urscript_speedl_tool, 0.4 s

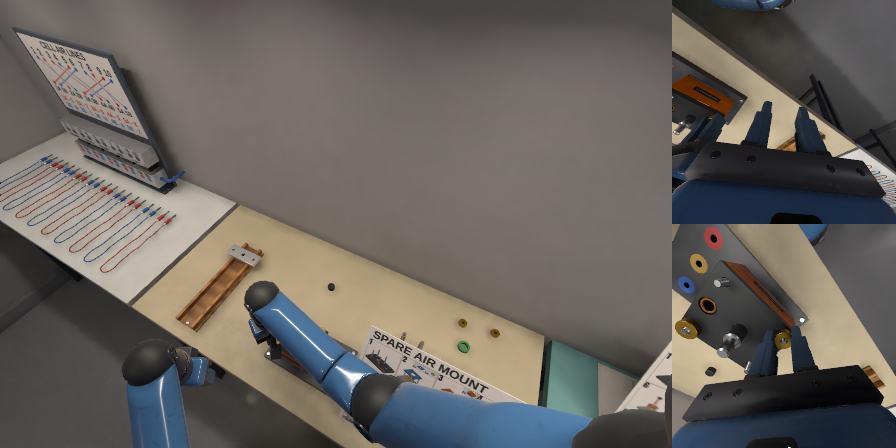R -159 835 335, 0 100 0, -88 0 -48, 22. L -308 764 219, 1 98 18, -100 1 0, 34. Base. Camera 1765, 0 74 67, 100 0 0

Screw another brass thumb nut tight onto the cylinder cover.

speedl(in_tool([0.000, 0.001, 0.000, 0.00, 0.00, 0.89]), a=5) # right
rq_move(218) # right
speedl(in_tool([0.000, 0.000, 0.000, 0.00, 0.00, 0.00]), a=5) # left
rq_move(162) # left
set_base([0.000, 0.000, 0.000])
